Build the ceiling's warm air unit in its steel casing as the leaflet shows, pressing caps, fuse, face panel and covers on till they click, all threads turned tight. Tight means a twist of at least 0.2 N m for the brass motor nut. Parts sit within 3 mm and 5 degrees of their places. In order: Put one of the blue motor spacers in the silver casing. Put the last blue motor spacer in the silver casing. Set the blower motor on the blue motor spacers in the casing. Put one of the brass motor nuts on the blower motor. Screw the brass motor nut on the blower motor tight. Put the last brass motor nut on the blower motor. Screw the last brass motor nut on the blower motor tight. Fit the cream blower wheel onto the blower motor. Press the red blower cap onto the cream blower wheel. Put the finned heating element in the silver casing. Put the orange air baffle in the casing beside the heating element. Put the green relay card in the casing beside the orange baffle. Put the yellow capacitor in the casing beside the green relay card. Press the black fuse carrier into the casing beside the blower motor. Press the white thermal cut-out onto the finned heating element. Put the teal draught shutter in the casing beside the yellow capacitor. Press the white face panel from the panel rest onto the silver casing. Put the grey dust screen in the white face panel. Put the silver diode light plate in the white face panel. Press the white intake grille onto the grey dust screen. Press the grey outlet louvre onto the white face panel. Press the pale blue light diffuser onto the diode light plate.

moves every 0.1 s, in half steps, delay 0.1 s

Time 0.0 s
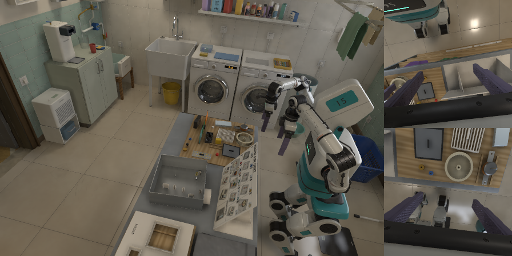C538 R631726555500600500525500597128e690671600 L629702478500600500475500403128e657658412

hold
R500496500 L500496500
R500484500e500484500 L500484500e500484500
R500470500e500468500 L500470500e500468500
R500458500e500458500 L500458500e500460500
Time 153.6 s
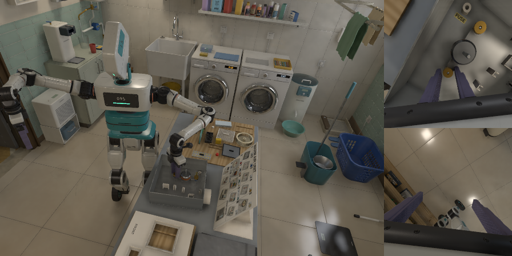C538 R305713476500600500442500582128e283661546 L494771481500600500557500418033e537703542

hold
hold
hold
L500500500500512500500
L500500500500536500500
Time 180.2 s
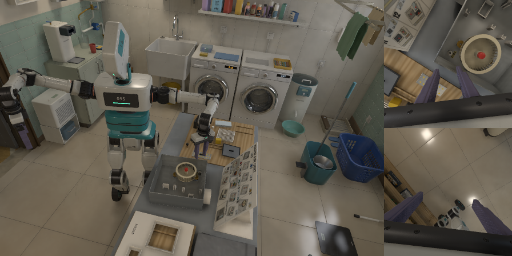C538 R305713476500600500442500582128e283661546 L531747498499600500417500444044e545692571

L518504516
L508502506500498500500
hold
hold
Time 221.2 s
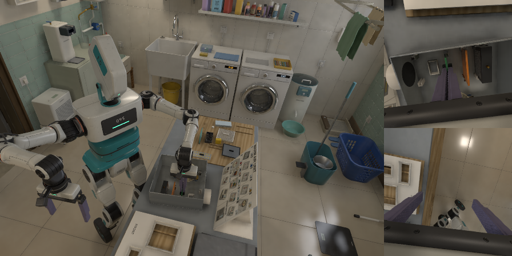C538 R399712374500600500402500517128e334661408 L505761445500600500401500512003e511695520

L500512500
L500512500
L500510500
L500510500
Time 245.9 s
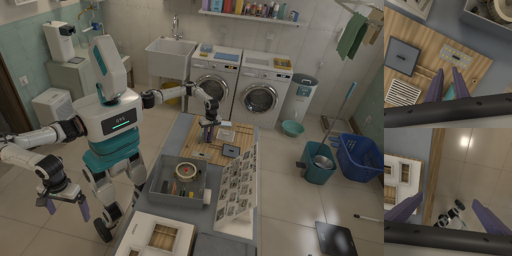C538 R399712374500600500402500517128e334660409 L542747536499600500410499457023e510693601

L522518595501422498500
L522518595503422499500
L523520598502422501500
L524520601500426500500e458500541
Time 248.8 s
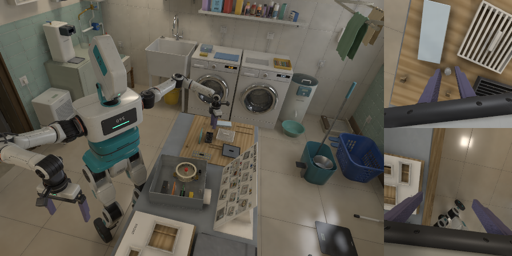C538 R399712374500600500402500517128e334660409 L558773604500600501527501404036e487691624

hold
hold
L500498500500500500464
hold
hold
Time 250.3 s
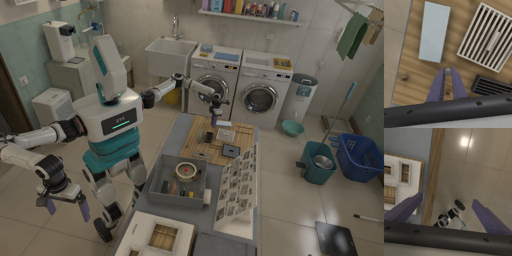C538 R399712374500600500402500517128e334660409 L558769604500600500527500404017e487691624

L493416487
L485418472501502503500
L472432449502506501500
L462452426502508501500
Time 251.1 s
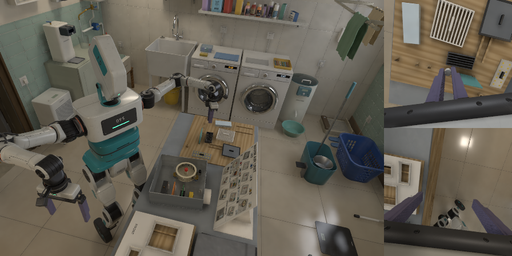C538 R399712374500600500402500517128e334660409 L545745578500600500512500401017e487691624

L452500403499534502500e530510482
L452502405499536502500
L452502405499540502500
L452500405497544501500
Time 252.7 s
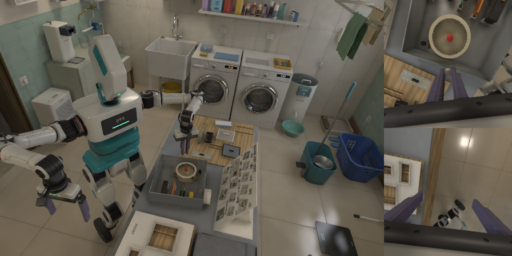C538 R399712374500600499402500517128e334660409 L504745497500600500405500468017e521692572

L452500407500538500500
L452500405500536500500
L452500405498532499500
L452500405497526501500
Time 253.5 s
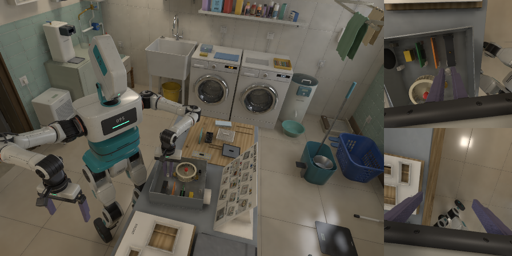C538 R399713374500600499402500517128e334660409 L482748454500600501401500512017e512692521

L481532459496502500500
L493532483
L499522497
hold
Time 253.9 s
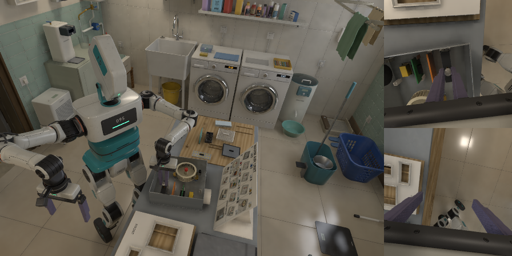C538 R399712374500600499402500517128e334660409 L480753449500600500401500513017e510695517

hold
L501500498
hold
L500500500
L500502500
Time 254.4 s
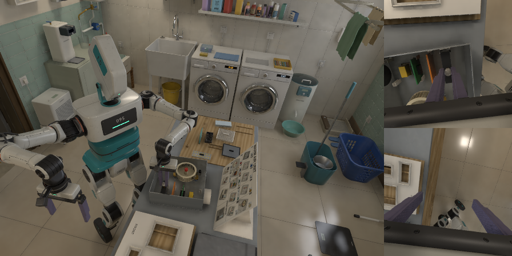C538 R399712374500600500402500517128e334660409 L480754449500600499401500513017e510695517

L503508499502500501500
L503512499
L503512499
L503510499501500498500
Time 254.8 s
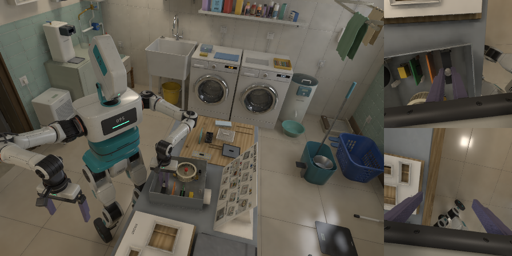C538 R399713374500600500402500517128e334660409 L480756448499600500401499513017e510696517

L502510501
L500512500
L500512500
L500512500
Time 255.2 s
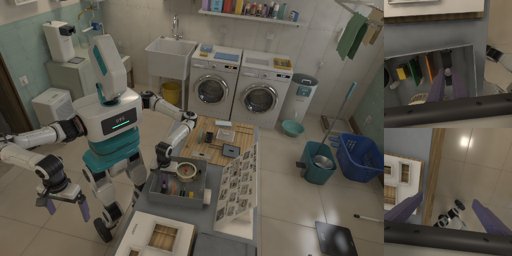C538 R399712374500600500402500517128e334660409 L480758448500600501401500513017e509697517

L500510500
L500510500
L500514500
L500520500
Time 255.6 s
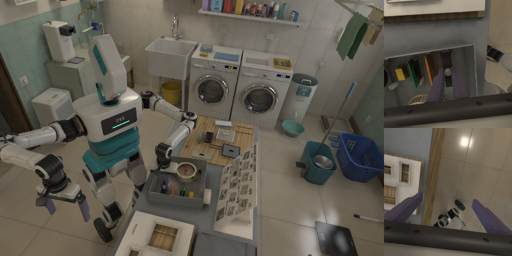C538 R399712374500600499402500517128e334660409 L480759448500600500401500513017e509698517

L502522501
L501502498
hold
L500502500
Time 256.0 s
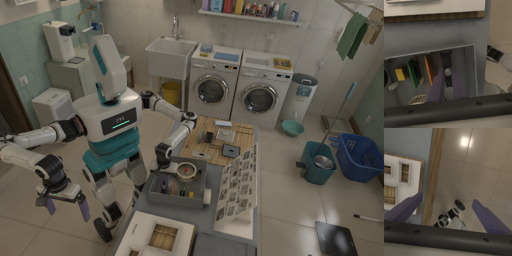C538 R399713374500600500402500517128e334660409 L480759448500600500401500513017e509698517

hold
hold
hold
L502502501502500501510
L501502503
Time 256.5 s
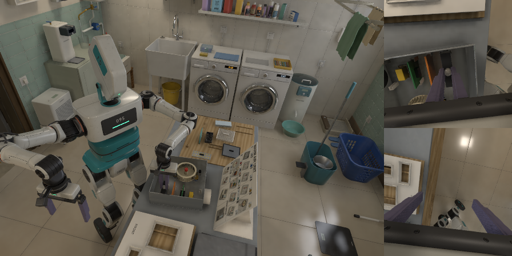C538 R399712374500600500402500517128e334660409 L480759448500600500401500513017e509698517

hold
hold
L500496500
L500482500
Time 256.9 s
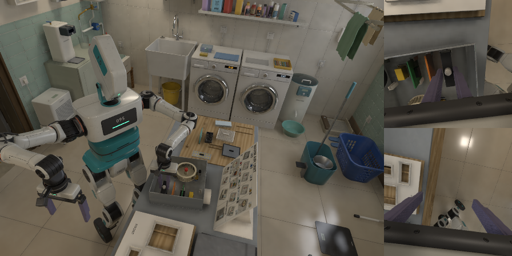C538 R399712374500600500402500517128e334660409 L480760449500600501401500513027e509698517

L501466503
L509458521
L521458542
L530464568
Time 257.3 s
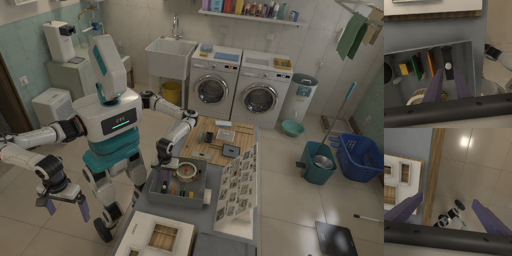C538 R399713374500600500402500517128e334660409 L482752452500600501401500513027e510695519

L537474585
L541486594502502501500
L543492595
L543494595502502501500
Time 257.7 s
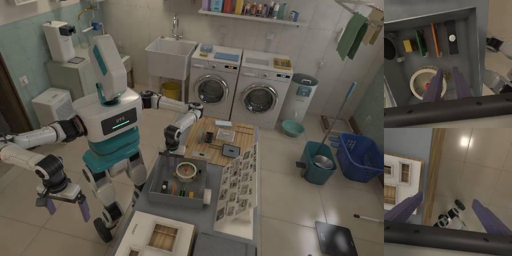C538 R399712374500600500402500517128e334660409 L490747470500600500401500514027e518693535

L542496596502502501500
L542498596502504501500
L542498596
L540496596502504501500
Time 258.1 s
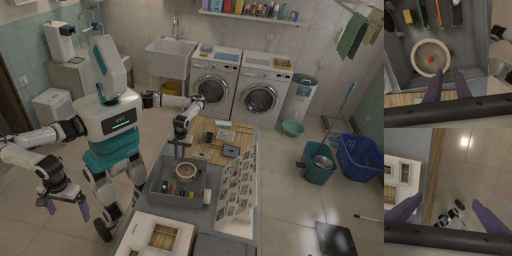C538 R399712374500600500402500517128e334660409 L500746491500600500401500516027e522694558

L541496594
L543496595502502501500
L543496595502504501500
L540498596
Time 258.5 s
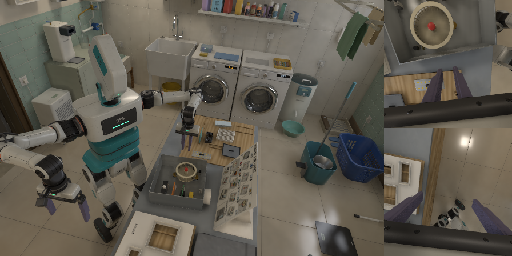C538 R399712374500600500402500517128e334660409 L510745515499600500402499518027e516694588

L541496594503504499500
L543496595
L543496595502502501500
L541496594500502500500
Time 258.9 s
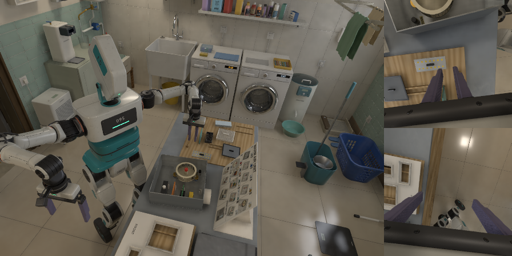C538 R399713374500600500402500517128e334660409 L518745533499600501402499520027e508693603

L541496594501502498500
L541498594503502499500
L540502591e451500547
L535506579
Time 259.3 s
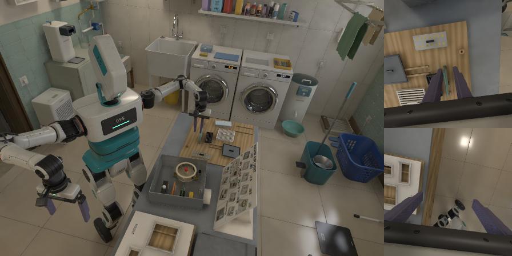C538 R399712374500600500402500517128e334660409 L527744554499600501402499522027e495691618

L529508565
L518516543
L509522521
L503516506
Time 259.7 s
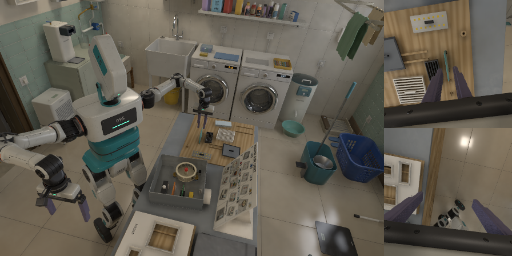C538 R399712374500600500402500517128e334660409 L533748566499600501402499522027e487690624

hold
hold
L501512498498500499495
L502524496
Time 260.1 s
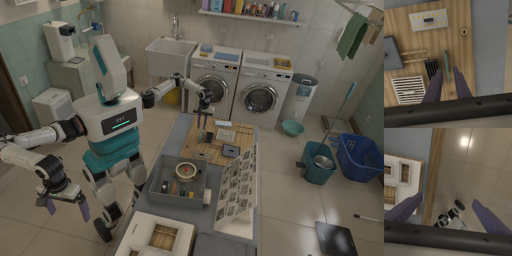C538 R399712374500600500402500517128e334660409 L533748566500600501402499522027e487690624

L502532496
L502534496
L501530498
L501522498
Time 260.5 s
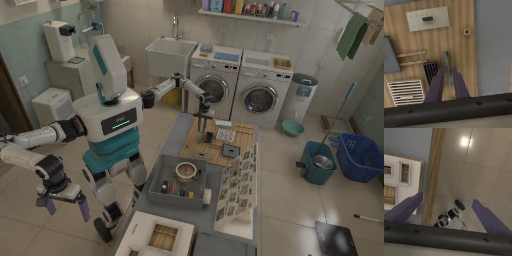C538 R399713374500600500402500517128e334660409 L533756566500600500402499522022e487690624

hold
L500504500
hold
hold
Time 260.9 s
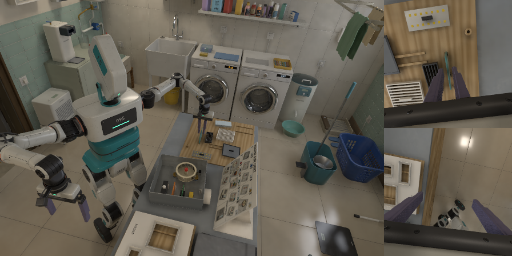C538 R399712374500600500402500517128e334660409 L533758566500600500402500522022e487690624

L500498500500500500478
hold
L500500500
hold
hold
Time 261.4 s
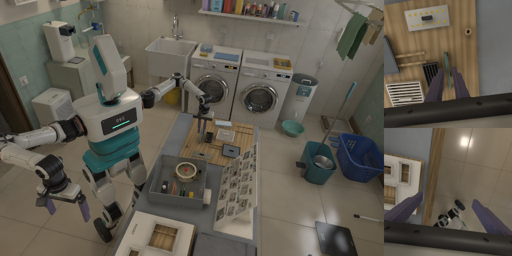C538 R399712374500600500402500517128e334660409 L533758566500600500402500522005e487690624

hold
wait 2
L500498500
L500482500
L500460500
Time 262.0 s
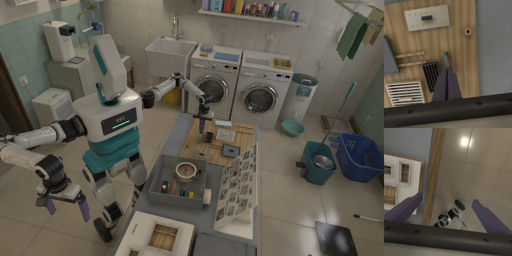C538 R399712374500600500402500517128e334660409 L533757566500600500402500522003e487690624

L501436498
L500422491
L499422468500500500500
L497430444
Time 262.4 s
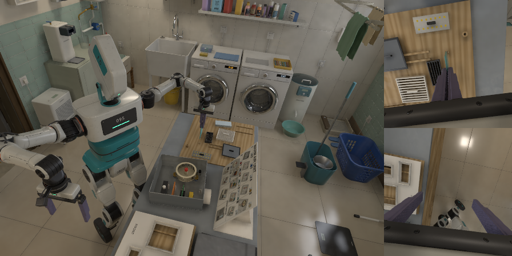C538 R399712374500600500402500517128e334660409 L533743564500600500402500522003e488690623

L498446422
L496464403
L497480394500498500500
L497490393
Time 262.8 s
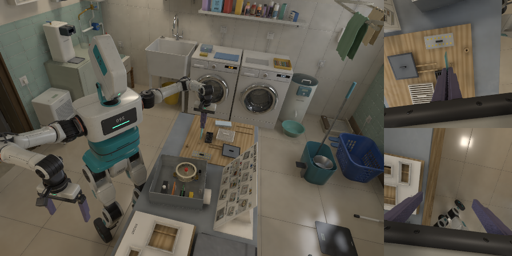C538 R399712374500600499402500517128e334660409 L532732543500600500402500521003e505691607

Re500500500 L496494392498498499500e556496414
L496496392498496499500
L496494392
L496498392500496500500e535488403
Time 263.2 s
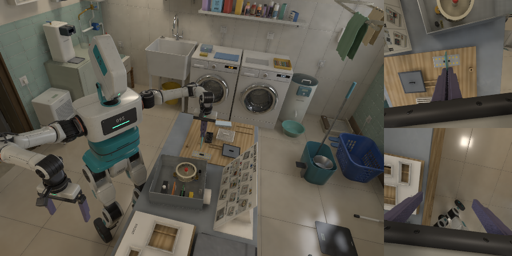C538 R399712374500600499402500517128e334660409 L532730522500600500402500519003e514691592

L496498392e526474407
L496496392498496499500e517464412
L496496392e510464413
L497496393496496498500e504472405
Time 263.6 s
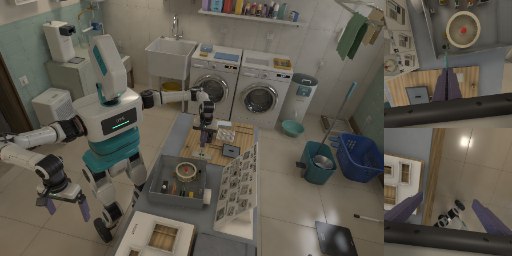C538 R399712374500600499402500517128e334660409 L530730495499600501401499516003e521684566

L497496393e498478404
L497496393498498499500
L496496392498498499500
L497500390499498497500
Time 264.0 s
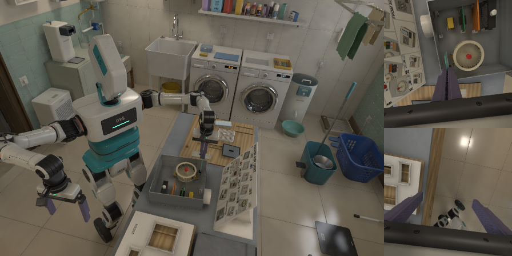C538 R399712374500600499402500517128e334660409 L530729474499600501401499514003e520680549

L497508393499498497500
L498518395496498498500
L498534409
L500548426
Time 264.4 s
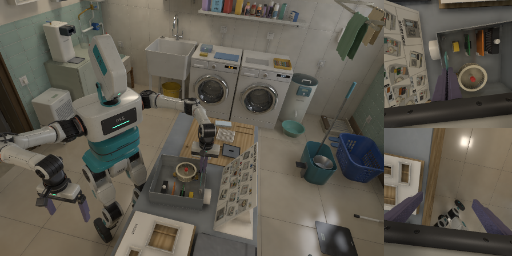C538 R399713374500600499402500517128e334660409 L529731451500600501401500512003e513679525

L502562454
L501568476
L502558492
L503540499
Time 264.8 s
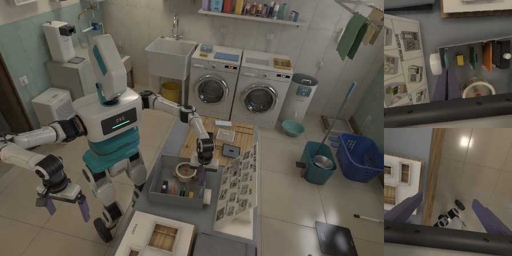C538 R399712374500600499402500517128e334660409 L528746442501600500401500512003e507686514

L502520501500500500500
hold
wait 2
L500502500
L500506500
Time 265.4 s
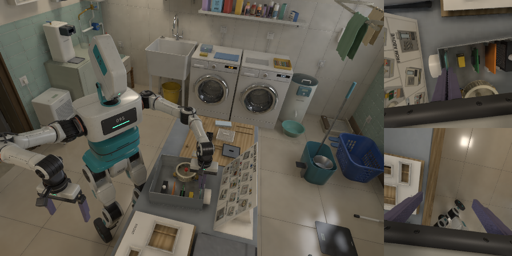C538 R399712374500600500402500517128e334660409 L529748442501600500401501512003e507687514

L500510500501500503500
L500512500
L500512500
L500510500
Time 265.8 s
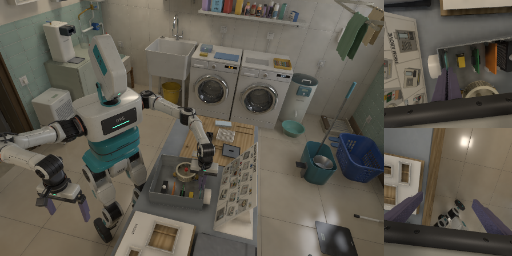C538 R399713374500600500402500517128e334660409 L529751442499600501401499512003e507689514

L500510500
L500512500
L500512500
L500512500
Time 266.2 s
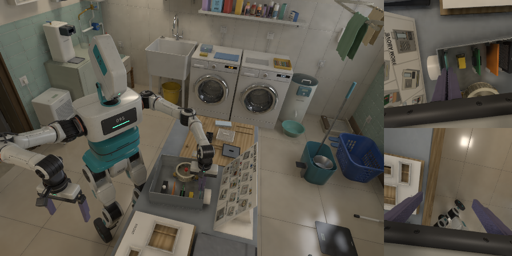C538 R399712374500600500402500517128e334660409 L529753442499600500401499512003e507690514

L499510502
L500510500
L500512500
L500512500
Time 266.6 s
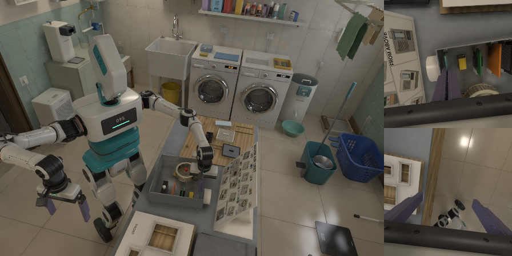C538 R399712374500600500402500517128e334660409 L529755442499600500401499512003e507691514

L500510500
L500510500
L500512500
L500512500
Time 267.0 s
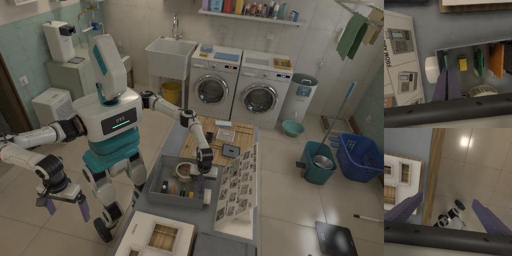C538 R399712374500600500402500517128e334660409 L529758442499600500401499512003e507692514

hold
hold
L500502500
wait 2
L500502500500500500510
hold
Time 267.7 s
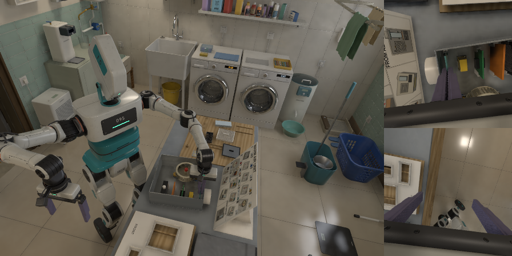C538 R399712374500600500402500517128e334660409 L529759442499600500401499512003e507693514

hold
hold
L502498501
L502482501
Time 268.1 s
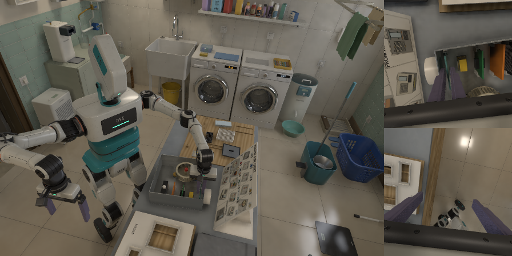C538 R399712374500600500402500517128e334660409 L528759442499600500401499512013e508693514

L503464504499500497500
L503448511
L508444524
L510448546
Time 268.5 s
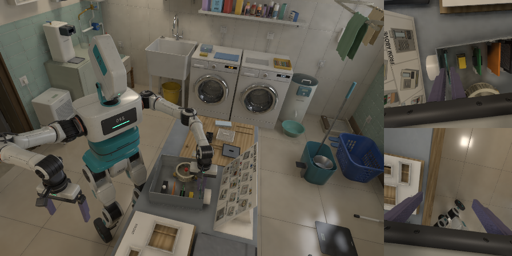C538 R399712374500600500402500517128e334660409 L529750444501600500401501512013e510688518

L511458565
L516466581
L520472592
L521478599
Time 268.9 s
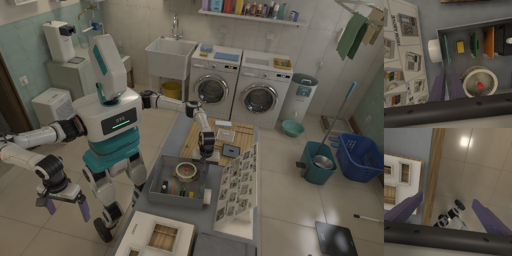C538 R399712374500600500402500517128e334660409 L532742457501600499401501512013e516685530

L520484601
L520486601
L520486601
L520486601
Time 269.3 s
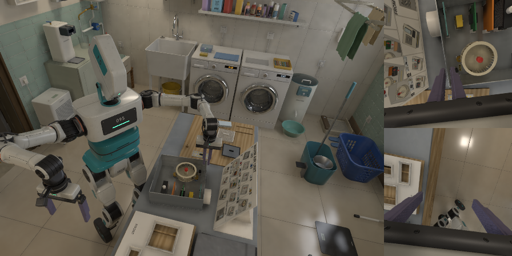C538 R399712374500600500402500517128e334660409 L536738478501600499401501512013e521685551

L521486601
L521486599
L518488595
L517490584
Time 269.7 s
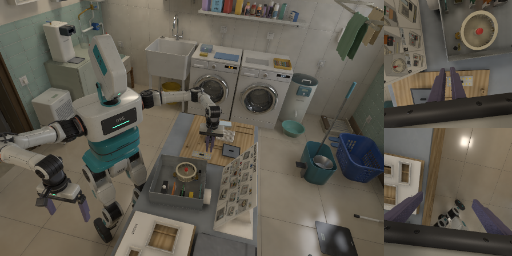C538 R399712374500600500402500517128e334660409 L541735503501600499401501512013e520686576

L514490568
L511492548
L508494531502500501500
L503498515
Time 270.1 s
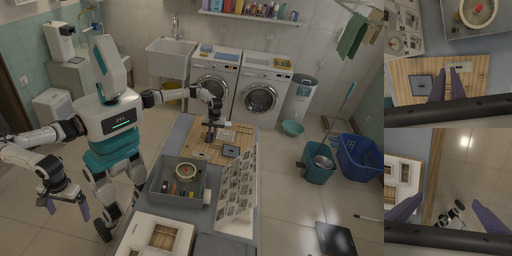C538 R399712374500600500402500517128e334660409 L544733517501600499401501512013e517687584

hold
hold
hold
B500500506
